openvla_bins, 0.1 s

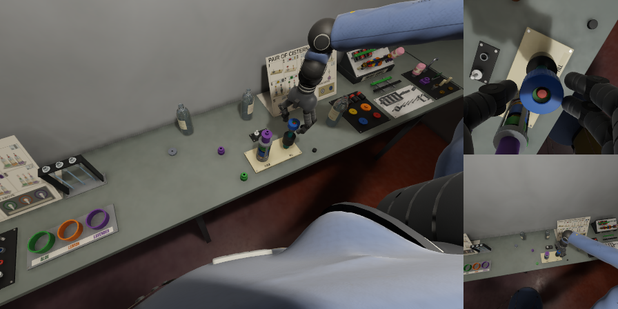R 258 -131 918, 0 54 84, 73 58 -38, 52, tips 0 -39 177, 15 36 178, -15 37 179. Base. Head -21 57. Camera 890, 0 -54 -84

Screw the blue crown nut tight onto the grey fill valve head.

128 129 128 127 108 97 88 128 128 128 128 128 128 128 128 128 128 128 128 128 128
